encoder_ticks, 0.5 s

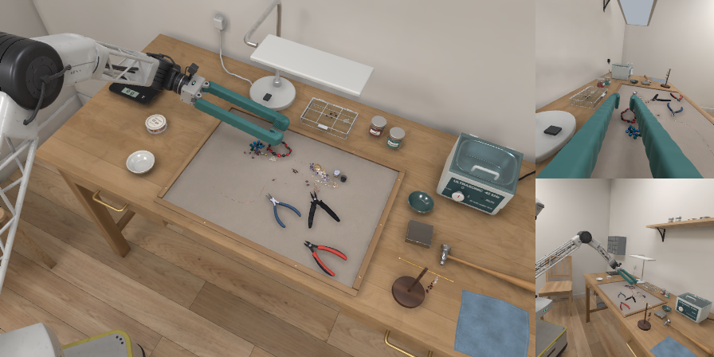R joints -52 48 87 -79 80 -46, 952 509 818, 76 -60 -26, -62 -78 0, 34. Torso joints 187. Camera 657 -294 1781, 18 54 -82, 95 -31 0
1452,2590,3037,1152,2961,1522,34,187

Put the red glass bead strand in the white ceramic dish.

1455,2655,2980,1147,3032,1537,19,187
